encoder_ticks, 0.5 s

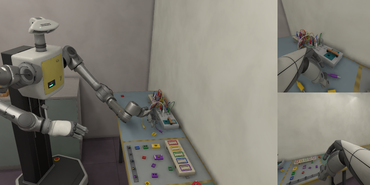R joints 26 115 -51 113 -118 -15 -99, 537 -419 281, 43 60 -67, 90 -22 38, 8, tips 17 33 122, 19 68 124, 7 46 80, -11 44 71. L joints 45 7 -42 64 -15 -91 140, 795 123 44, 61 -7 -79, -12 -99 -1, 9, tips 17 -33 122, 18 -69 124, 7 -47 81, -11 -43 71. Torso joints 747. Base. Camera 967 -1196 901, -21 88 -42, 97 25 5
2348,3353,1473,3336,706,1879,921,8,17,33,122,19,68,124,7,46,80,-11,44,71,2565,2129,1569,2772,1874,1017,3641,9,17,-33,122,18,-69,124,7,-47,81,-11,-43,71,747,0,0,2048

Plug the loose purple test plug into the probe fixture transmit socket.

2348,3353,1473,3336,706,1878,922,8,17,33,123,19,68,124,7,47,80,-11,44,71,2561,2124,1567,2753,1868,1036,3658,9,16,-33,122,18,-69,123,7,-47,81,-11,-43,71,747,0,0,2048
